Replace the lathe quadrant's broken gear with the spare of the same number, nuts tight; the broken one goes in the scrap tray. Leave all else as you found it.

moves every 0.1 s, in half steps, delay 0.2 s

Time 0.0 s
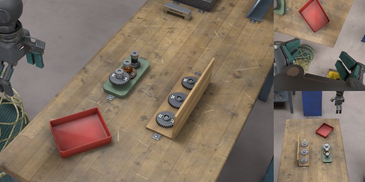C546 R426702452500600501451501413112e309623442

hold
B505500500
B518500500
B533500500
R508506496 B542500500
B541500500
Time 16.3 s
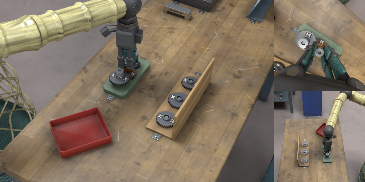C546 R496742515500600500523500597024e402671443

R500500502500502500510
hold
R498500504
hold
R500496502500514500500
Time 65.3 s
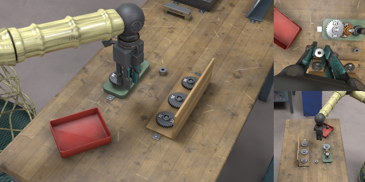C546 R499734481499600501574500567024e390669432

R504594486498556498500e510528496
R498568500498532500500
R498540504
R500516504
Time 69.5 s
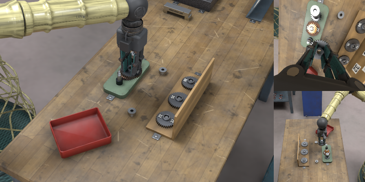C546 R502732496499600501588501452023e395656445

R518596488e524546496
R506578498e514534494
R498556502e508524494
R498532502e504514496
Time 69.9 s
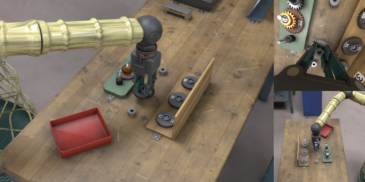C546 R511750491499600500588501452023e402667446

R498514500
hold
hold
R500498500
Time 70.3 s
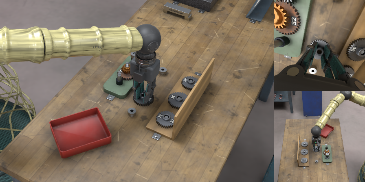C546 R511756491500600500588500452023e404671445

hold
hold
hold
R500500502500500500515
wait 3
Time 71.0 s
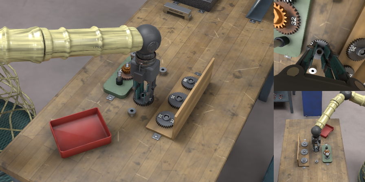C546 R511756491500600500588500452029e404671445

R500486500
R500456500
R494424508e486464506
R482406528e482452510
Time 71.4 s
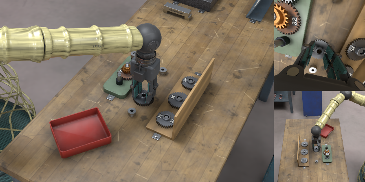C546 R511754491500600500588500452038e404670446

R470414552e480450514
R453450580e484454518
R445482594e490464518
R447498588e496472518
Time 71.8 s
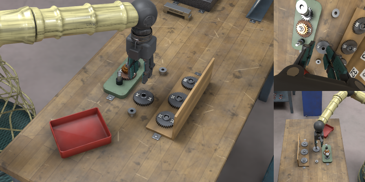C546 R506736499500600500588500452038e400661447

R460500568e498480514
R480502536e500492508
Re502500502
hold
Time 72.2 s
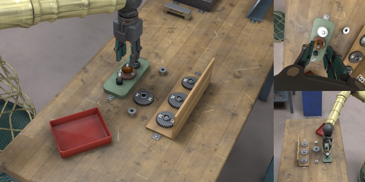C546 R496736515500600500588500452038e398654451

hold
R500526502
R500550502
R500554500e512524494
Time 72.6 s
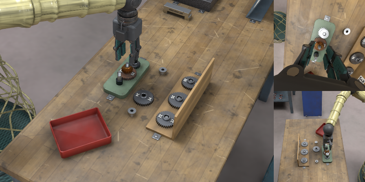C546 R496736516500600500588500452038e398654451

R500538498e508520494
R498520500e504510496
R498506502500500500462
hold
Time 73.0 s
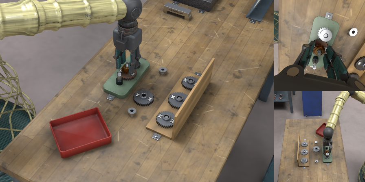C546 R496746515500600500588500452038e401658451

R500500500
R498504500500500500500
hold
hold
R500490500
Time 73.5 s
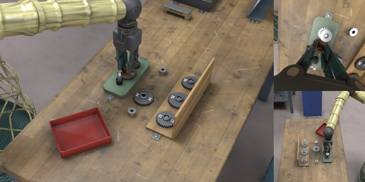C546 R496746516500600500588500452023e401658451

R500476500
R498454500
R504442500e490480506
R528440490e504492512
R558452480e520508522
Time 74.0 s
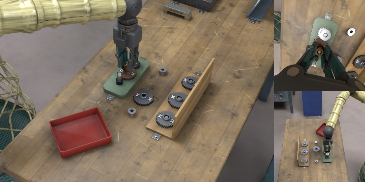C546 R496741515500600500588500452023e399656451

R588482471e540528532
R600518467e554546538
R580560473e552556528
R550592484e540558514
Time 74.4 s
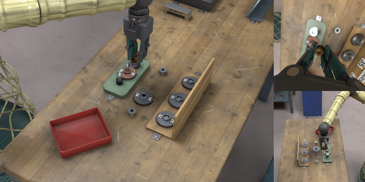C546 R507732512499600501588501452023e403658455

R522596492e526550502
R506582498e514538494
R500556500
R498534500
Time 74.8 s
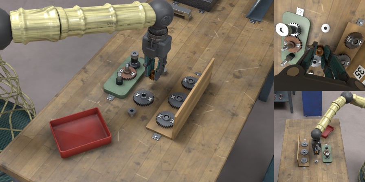C546 R520748507499600500588501452023e412669459

R498514500
hold
hold
R500500500
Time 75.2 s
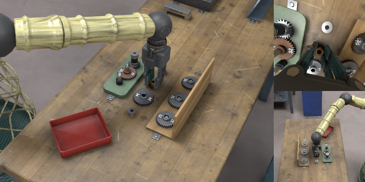C546 R520756507500600500588500452023e414673459

hold
hold
hold
R500500500500500500515
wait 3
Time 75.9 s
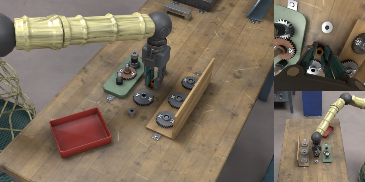C546 R520756507500600500588500452027e414673459

R500498500
R500474500
R498444502
R486418506e482460500
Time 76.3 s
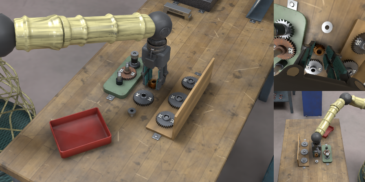C546 R520756507500600500588500452038e414673459

R470408512e472450494
R442428520e458444482
R412462531e450446470
R406488533e452458468
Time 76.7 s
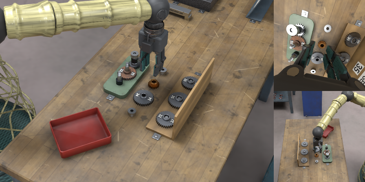C546 R515738509500600500587500452038e409664458

R420498527e462468474
R450502518e478484484
R480502508e492496494
Re500502500
